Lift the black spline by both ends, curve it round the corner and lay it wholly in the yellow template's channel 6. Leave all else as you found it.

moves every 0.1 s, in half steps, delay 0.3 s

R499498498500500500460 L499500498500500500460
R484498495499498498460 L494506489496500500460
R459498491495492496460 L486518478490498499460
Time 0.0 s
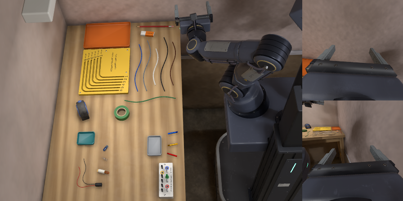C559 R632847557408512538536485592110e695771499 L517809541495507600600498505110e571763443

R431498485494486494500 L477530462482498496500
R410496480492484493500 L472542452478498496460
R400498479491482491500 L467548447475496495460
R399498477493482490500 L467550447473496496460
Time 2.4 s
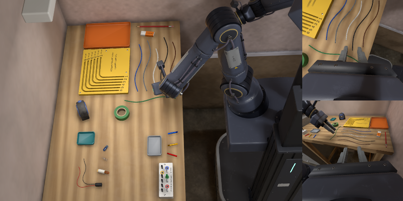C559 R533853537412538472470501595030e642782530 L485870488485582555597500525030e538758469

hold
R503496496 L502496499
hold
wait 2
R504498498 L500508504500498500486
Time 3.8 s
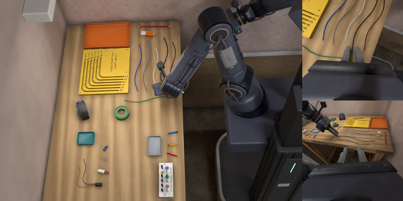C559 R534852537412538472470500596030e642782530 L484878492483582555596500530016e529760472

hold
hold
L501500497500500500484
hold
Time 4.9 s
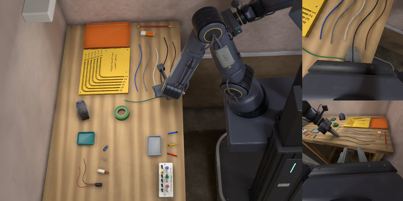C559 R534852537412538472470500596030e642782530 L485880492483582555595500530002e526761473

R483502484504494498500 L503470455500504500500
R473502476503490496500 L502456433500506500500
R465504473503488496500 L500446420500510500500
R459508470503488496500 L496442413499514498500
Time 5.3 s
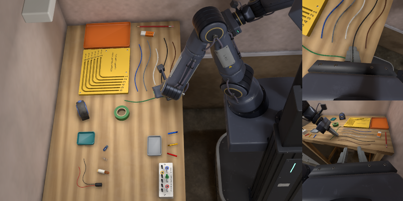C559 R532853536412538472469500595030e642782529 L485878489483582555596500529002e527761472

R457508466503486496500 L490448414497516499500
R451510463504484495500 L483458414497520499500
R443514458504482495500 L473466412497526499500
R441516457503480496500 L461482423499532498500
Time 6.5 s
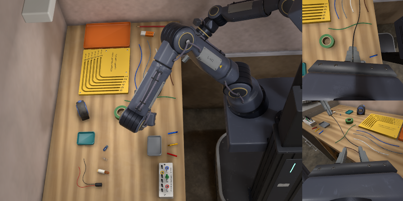C559 R502861515430546446438499579036e609795523 L466861449513584553597500476002e502775473

R466516475500490500500 L439500505498534501500
R469516476499490503500 L438500511499534503500
R472514477499490503500 L441500513499532503500
R479510482498492501500 L453498514501526502500
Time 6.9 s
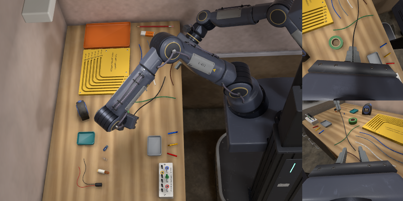C559 R493865509436547439431500572036e599804520 L452861448527584547587500451001e492785471

R486506487500494500500 L468498508500518500500
R495502496 L486498503
hold
R502498499 L503498501501500502500
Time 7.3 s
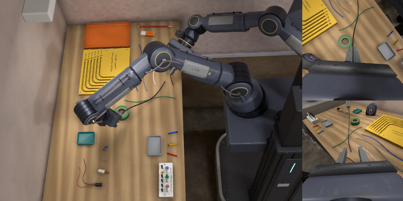C559 R488868505440546434426500567036e592813518 L441861451535585540575500434001e485795470

hold
L502500499
hold
hold
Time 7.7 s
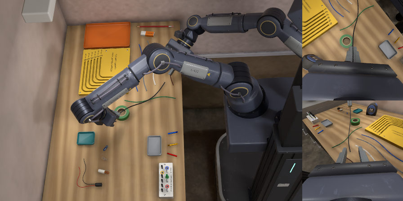C559 R487869505440546434426500567036e591814517 L439861451536585539573500432001e484797469

R498506488500498500480
R494512476500494500500
R492520468500492500500
R493524470500494500500 L502498499
R496530475498496501500
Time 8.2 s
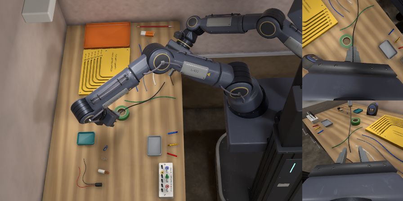C559 R486870502442546433424500565035e590816516 L439861451536585539573500432001e484797469

R497534481498496501500
R499530489500498500500
R500518496
hold
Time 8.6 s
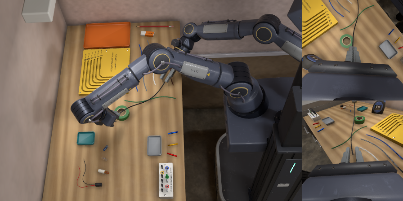C559 R485875497444546431422500563016e587820514 L439861451536585539573500432001e484797469

R502502499
hold
hold
R502502499500500500484
hold
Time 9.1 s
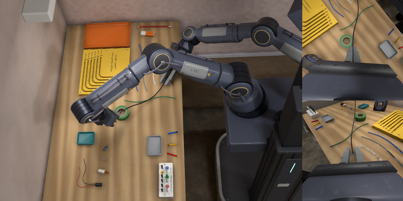C559 R484879496445545430422500562016e586823514 L439861451536585539573500432001e484797469

hold
hold
R504502498502500499500
hold
hold
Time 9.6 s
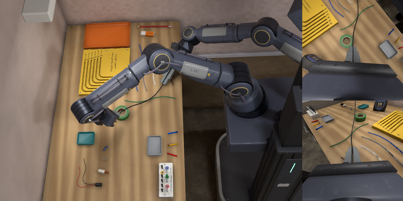C559 R484879497445545430422500562002e586824514 L439861451536585539573500432001e484797469

hold
R504476498 L500494500
R502448499 L496490500
R497420499502504499500 L476488506498508508500
R494418501504508495500 L458488516497518515500
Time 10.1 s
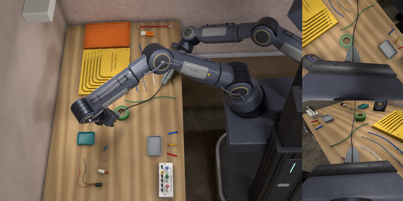C559 R484879497445546430422500562002e586822514 L439861451536585539573500432001e484797469

R490436503505512493500 L448492530497526520500
R488466502505514493500 L451496540495528521500
R488486502504514495500 L451498549494530522500
R489496501504514495500 L457500551494528522500
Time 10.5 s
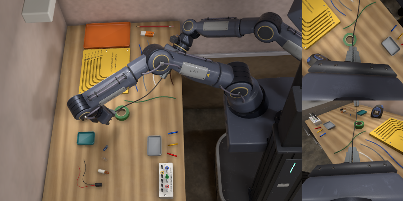C559 R483865497443548433424500564002e588814512 L434859453534587536569503428001e483798469

R489498501504514495500 L460500551494528522500
R488498502504514495500 L462500552493530520500
R488504504506514494500 L465500553492530518500
R488510502506516494500 L466502555491530516500
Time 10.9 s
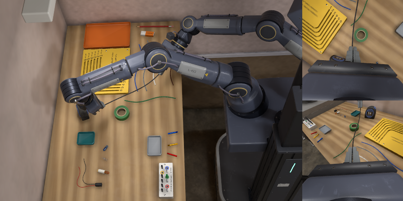C559 R480861497439552440430501572002e588809509 L423859463527593525551509415001e482800474

R489516501504516495500 L470510555491530516500
R489520501503516496500 L471522556491530516500
R488524502504514498500 L472540558490532515500
R489526501504514498500e487506480 L475552554489530513500
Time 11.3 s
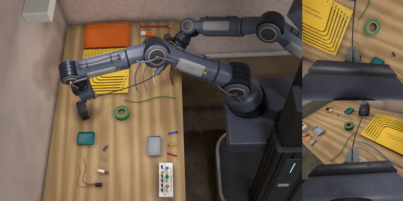C559 R477862498436557449439501579002e587807505 L415860474519597515530508405001e482801480

R491520500504512498500 L482544546492524511500
R495512498504510498500 L490526533495518507500
R500504500 L497508515496510505500
hold
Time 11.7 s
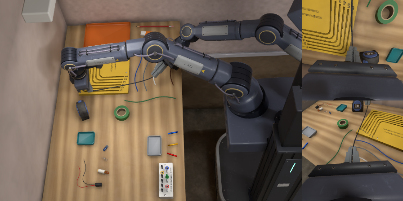C559 R474867499432559457447501585002e586807502 L409867486511599503507503400001e481805489

hold
hold
hold
hold
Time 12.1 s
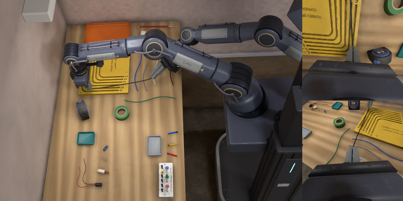C559 R473869499431561461451500587002e585807500 L407871491507600499498499400001e481806492

L504498498
L505498497
hold
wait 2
Re500506509
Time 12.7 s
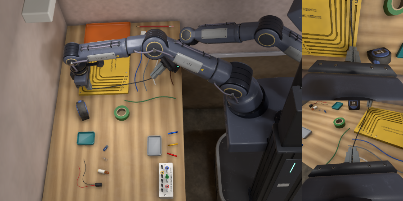C559 R473869499431561461451500587002e585807500 L407871491507600499499500400001e482806492

Re506510524
Re509514534
Re510516535
Re509518534
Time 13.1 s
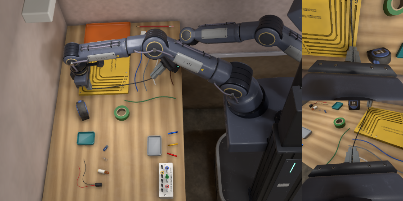C559 R473869499431561461451500587002e585807501 L407871491507600499499500400001e482806492

Re508522532
Re507524530
Re504526529
Re505526527
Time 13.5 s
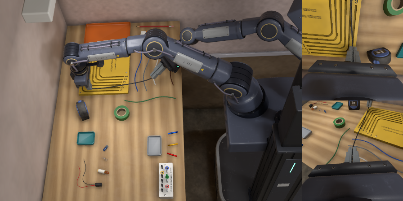C559 R473869499431561461451500587002e588809509 L407871491507600499499500400001e482805492

Re505530527
Re506532524
Re505534522
Re503532519
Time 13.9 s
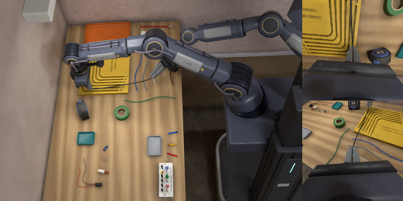C559 R473869499431561461451500587002e590814515 L407871491507600499499500400001e482805492

Re501536518
Re501536515
Re499534512
hold
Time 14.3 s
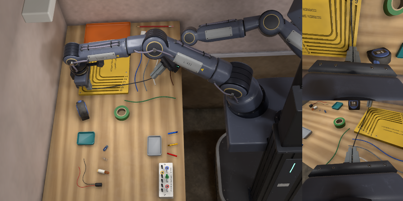C559 R473869499431561461451500587002e592821522 L407871491507600499499500400001e482805492

hold
hold
R500504496 L501510497
R498510492 L501520497503500501500
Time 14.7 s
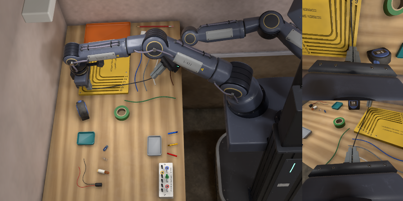C559 R473869499431561461451500587002e592825524 L407871491507600499499500400001e482805492

R500516491 L502526499
R501514493 L502524499
R503510496 L503518501
R501506497 L504510498
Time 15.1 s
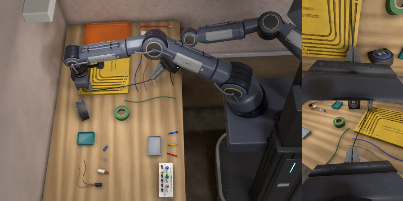C559 R473871498431561461451500587002e592826523 L407875490507600500499501400001e481806492

L504504498
hold
R504498498
hold
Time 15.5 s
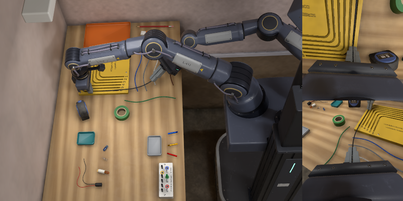C559 R472873498431561461451500587002e591827523 L407878491507600501499501400001e481807493

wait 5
Le495504487
R496498497 L496500497
R487498498 L487500498
R480500497499502503500 L478498498
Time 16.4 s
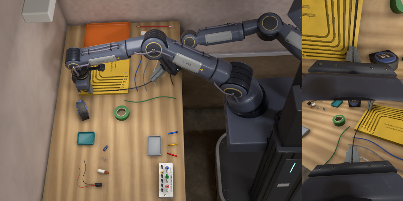C559 R473873498431561461451500587002e591827523 L407878491507600500499501400001e481807493

R478500498499504503500 L478498498
R482500496 L484500500500508500500
R489498497499502503500 L491500500501522502500
R496500497 L495500498501532502500
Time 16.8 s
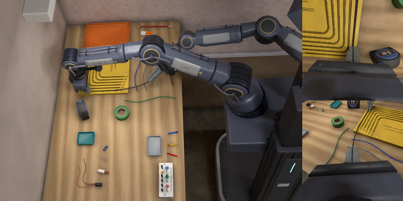C559 R469873498430560461452500588002e589829521 L404878491507600500499500400001e479811490

R497500499 L495500498500536504500
R496498497500502500500 L495500498500536504500
R495498496 L497500499500536504500
R496498497 L497498499499536503500
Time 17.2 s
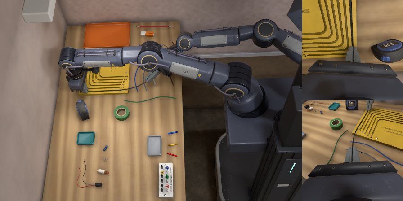C559 R467873498429559462453500588002e587831518 L401878491506600499479501402001e476817487

R496500497 L496498500499536503500
R496498497499502503500 L496500500499534503500
R496498497 L496498500499534503500
R496498497 L496498502497536504500
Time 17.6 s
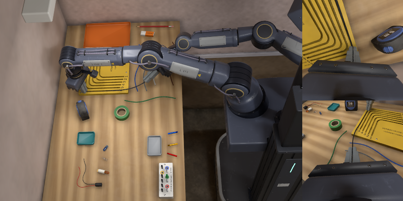C559 R466873498429559462454500589002e586831516 L400878491504600498457500410001e476817488

R495500496500502500500 L496500502497536504500
R498500496 L497500504499536503500
R498500496 L496500502499536503500
R496498497499502503500 L497498504499534503500
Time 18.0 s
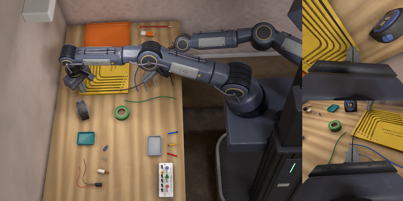C559 R464873497428558463454500589002e585832515 L399878492502600496435498424001e476818488

R496498497 L497498504499536503500
R496500497 L498500505499536503500
R496498497 L500498504498534501500
R495498496501502502500 L498498505498536501500
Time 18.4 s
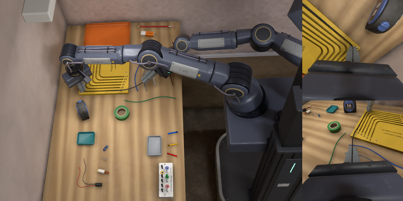C559 R463873497427557464456500590002e584833514 L398878493500600495418497443001e476817489

R496498497 L500498504500536500500
R497498499499502503500 L501498506500536500500
R497498499498502501500 L501500506498534501500
R498498496 L501498506498534501500
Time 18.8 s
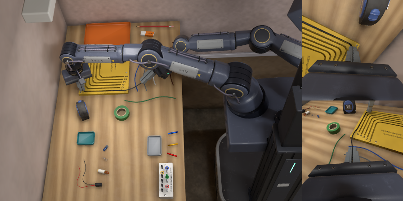C559 R462874497426557464456500590002e584833513 L397878494499600494406497467001e477817490

R497500495500502500500 L503498505500536500500
R495500496499502503500 L504498507500528500500
R492500498499504503500 L504498512
R488500495499504503500 L503498514
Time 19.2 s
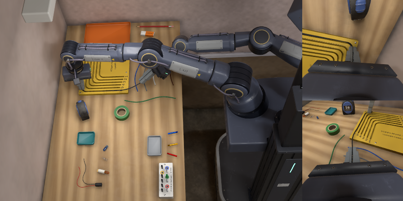C559 R461874497425556465457500591002e583834512 L397878495497600494400497492001e477817490

R485500492498506505500 L504498516501500502500
R482500492499508507500 L504498520
R481502494499510507500 L504498525501500502500
R482502492497510506500 L503498523501500502500
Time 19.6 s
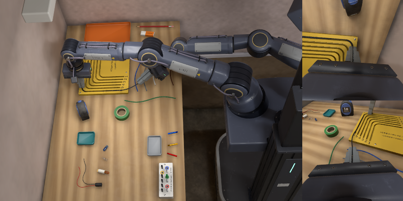C559 R457874496423554467461500592002e581836508 L397878499496600494400497501001e477816492

R484502491498510508500 L505498522502500504500
R485500492498510508500 L505498518
R486502491498510508500 L505498518501500502500
R492500493498508505500 L503500510
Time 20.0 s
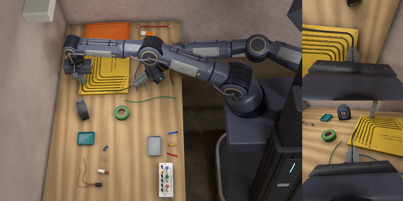C559 R453875495418549471467500594002e579838505 L397878504495600494400495501001e478816494

R498498496 L504498507501500502500
hold
hold
hold
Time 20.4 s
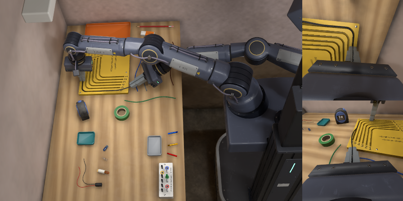C559 R450875494415546475472500596002e579839503 L397878506494600495400494501001e478817495

hold
hold
R505498497
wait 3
R504498498500500500518
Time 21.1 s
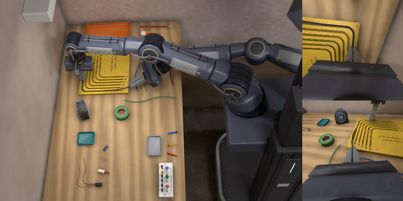C559 R450875494415546475472500596002e579839503 L397878507494600495400494501001e478816495

hold
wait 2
R505498497
hold
hold
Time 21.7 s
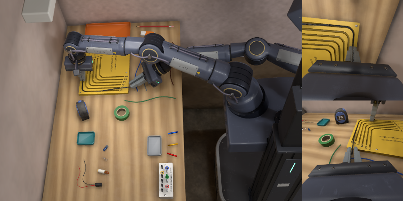C559 R450875494415546475472500596015e578839503 L397878507494600495400494501001e478816495

hold
R511498499
R525498505
R537496519
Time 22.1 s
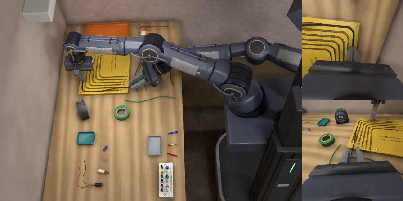C559 R450875494415546475472500596020e579839503 L397878507494600495400494501001e478816495

R539496538 L504498503
R542496557e536502558 L503498510
R551494577500498500500e544502565 L504498516501500502500
R559488589e550500568 L505498522502500504500
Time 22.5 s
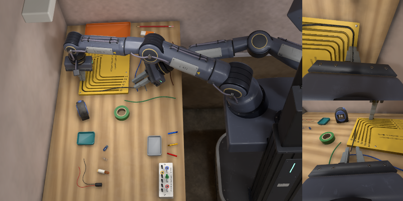C559 R454875496415546475472500596020e582835511 L397878507494600495400494501001e478816495

R559482589501498497500e550500559 L504498525
R554482582501498497500e549504549 L504498520502500504500
R544484565e535504536 L504498516
R531486545500498500500e525500521 L505498513501500502500
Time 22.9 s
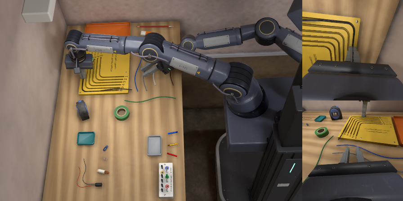C559 R466874514415546475472500596020e595834528 L397878511492600495400492501001e479817497

R515492519
hold
hold
L503498496
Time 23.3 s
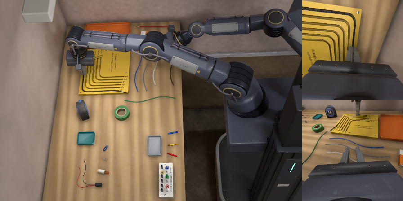C559 R473871526415547474471500596020e601834534 L397878515491600496400491501001e479817499

R502498499
hold
R507498501 L504498498497498504500
R514498509501496502500 L504496498494494506500
